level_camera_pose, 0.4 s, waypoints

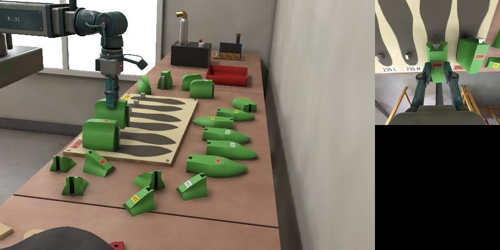R -207 371 1228, 0 100 0, -14 0 -99, 29. Camera 493, 2 33 94, 100 -5 0
R448593557500600500486500401029

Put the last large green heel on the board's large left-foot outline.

R448597557500600500486500401000
